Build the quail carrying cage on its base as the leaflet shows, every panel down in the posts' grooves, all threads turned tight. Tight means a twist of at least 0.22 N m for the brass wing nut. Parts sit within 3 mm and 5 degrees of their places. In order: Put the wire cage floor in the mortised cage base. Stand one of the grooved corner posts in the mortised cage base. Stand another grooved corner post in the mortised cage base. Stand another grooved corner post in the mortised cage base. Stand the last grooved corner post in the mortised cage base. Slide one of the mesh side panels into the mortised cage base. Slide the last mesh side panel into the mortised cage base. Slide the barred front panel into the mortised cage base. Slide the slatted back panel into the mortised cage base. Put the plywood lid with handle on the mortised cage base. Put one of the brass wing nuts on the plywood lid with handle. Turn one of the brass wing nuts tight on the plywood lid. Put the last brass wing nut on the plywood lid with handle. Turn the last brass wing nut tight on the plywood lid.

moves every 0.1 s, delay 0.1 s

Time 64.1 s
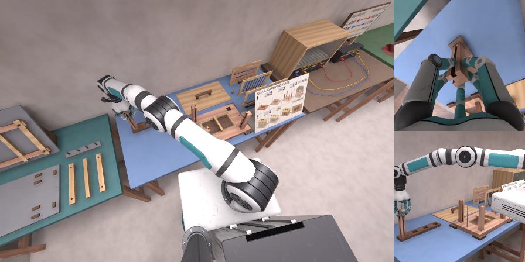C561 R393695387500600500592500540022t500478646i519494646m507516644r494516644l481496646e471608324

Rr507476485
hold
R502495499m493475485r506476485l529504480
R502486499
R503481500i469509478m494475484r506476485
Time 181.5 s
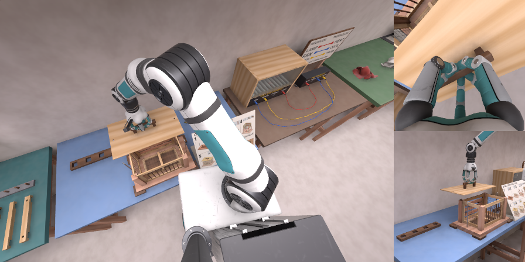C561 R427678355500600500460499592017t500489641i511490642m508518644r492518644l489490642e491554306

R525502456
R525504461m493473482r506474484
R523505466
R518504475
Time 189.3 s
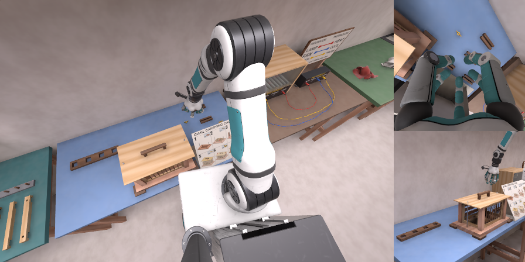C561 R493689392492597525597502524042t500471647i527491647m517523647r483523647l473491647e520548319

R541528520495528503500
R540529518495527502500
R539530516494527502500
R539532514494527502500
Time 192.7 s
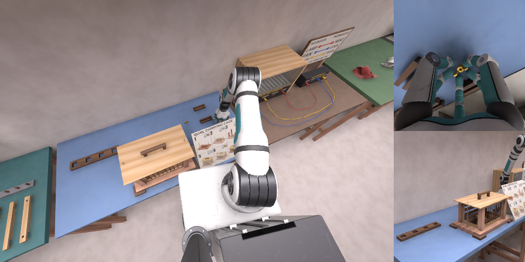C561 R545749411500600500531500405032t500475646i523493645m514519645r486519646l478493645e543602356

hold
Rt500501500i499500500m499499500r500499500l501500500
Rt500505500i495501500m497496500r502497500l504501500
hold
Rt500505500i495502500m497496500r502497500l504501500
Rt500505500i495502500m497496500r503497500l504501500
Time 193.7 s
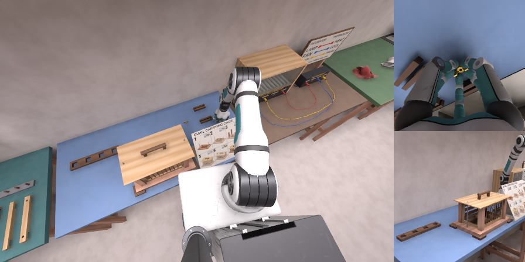C561 R545749411500600500531500405020t500483647i517495647m511514647r489516646l482494647e543602356

Rt500505500i494502499m500499499r503496500l505502500
Rt500505500i495502500r500501500l505502500
Rt500505499i494503499r500501499l506502499
Rt500506499i493503499l506502499
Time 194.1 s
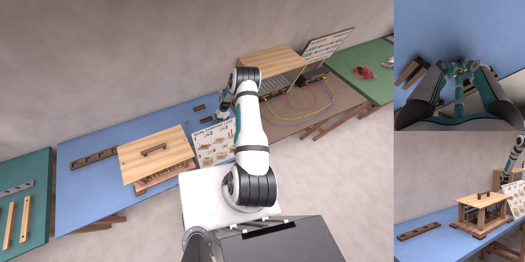C561 R545749411500600500531500405013t500489647i512496648m509513647r490513647l486495647e543602356

Rt500506499i491503501l507502499
Rl508502500
Ri493502499m500499500l509502501
Rt500506496i489502493m497495497r503495498l508502495
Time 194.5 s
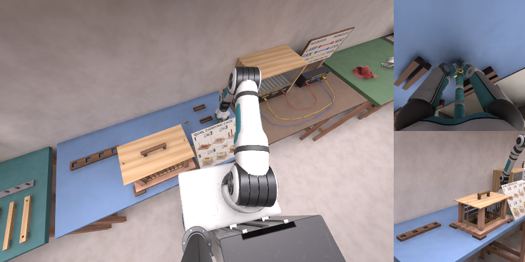C561 R545749411500600500531500405014t500491648i510498652m510515647r490515647l489497649e543601356

Rt500509494i485504489m494491494r505492495l513503489
Rt500511493i481505487m492487492r507488493l516504486
hold
Ri482504489r507490494l515504490
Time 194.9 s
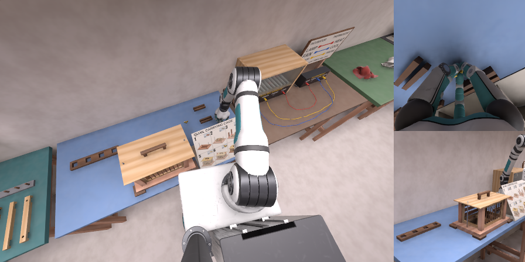C561 R545749411500600500531500405011t500493647i510498650m509514646r490514646l489498649e543602356

Rm494489494
hold
R500499500
R500492500
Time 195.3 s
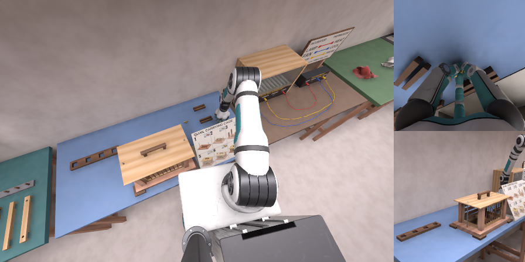C561 R545749411500600500531500405010t500494647i510498650m509513646r491514646l489498648e543602356

R500483499
R500472499
R500463498r506491495
R500455498
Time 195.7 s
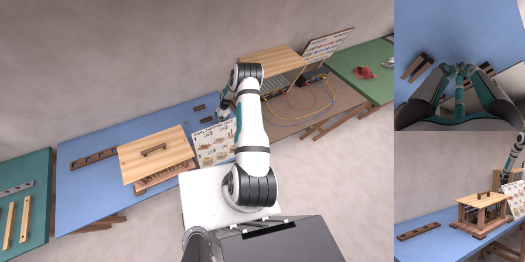C561 R545742411500600500531500405010t500494647i510498650m508513646r491513646l489498648e543595354

R501450497
R501449496m493489493r507491494
R501450495
R501450497
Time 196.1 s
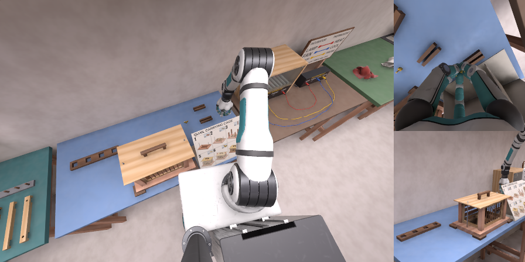C561 R545720410500600501531501405010t500494646i510498650m508513646r491513646l489498648e543578347

R501449499
R501449501
R501450503r505492495l515503491
R501455502
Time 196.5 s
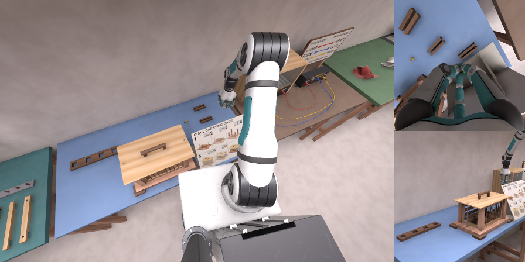C561 R546700410500600500531500405009t500494646i509499650m508514646r492513645l490499647e542563338

R500460501
R500470501m494489493
R499481500
R500491499
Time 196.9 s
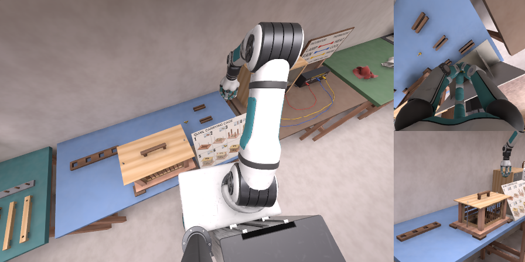C561 R546679411500600500531500405009t500494646i509499650m508514646r492513645l490499647e542555330

Rr505493495
hold
Rm495488493
hold
B499503500
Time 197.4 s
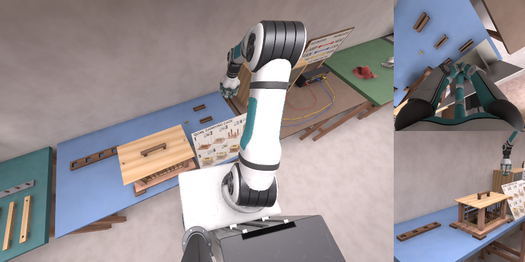C561 R546677411500600500531500405009t500494646i509499650m508513646r492513645l490499647e542554329

B497507500
R499500499 B494512500
B492517500
B490522500
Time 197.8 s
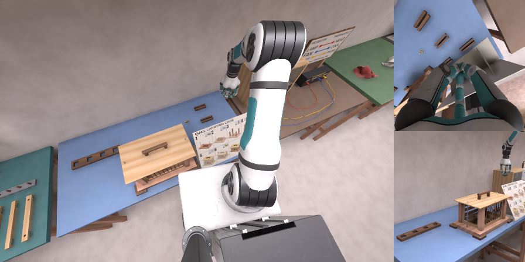C561 R545677411500600500531500405009t500494646i509499650m508513646r492513645l490499647e541554328

B488526500
B485530500
Rr505493496 B484534500
B482538500
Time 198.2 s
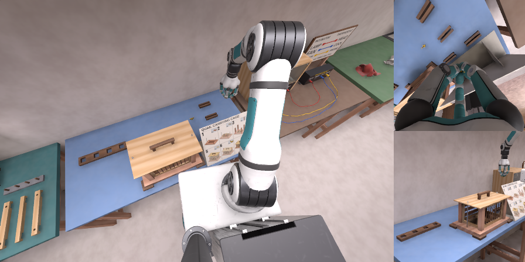C561 R545677411500600500531500405009t500494646i509499650m508513646r492513645l490499647e541554329

B481541500
B479544500
Rm495487493 B478547500
B477549500
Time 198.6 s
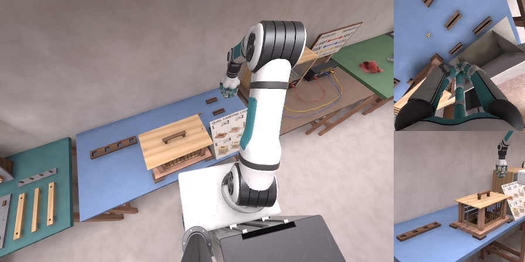C561 R545677411500600500531500405009t500494646i509499650m508513646r492513645l490499647e539554327

B476551500
B475552500
B475553500
B475553500
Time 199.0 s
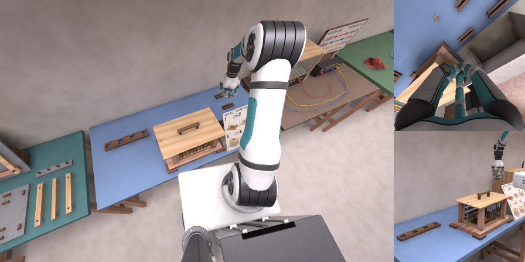C561 R545677411500600500531500405009t500494646i509499650m508513646r492513645l490499647e539554327

B475553500
B475553500
Rm496487493 B476552500
B477550500
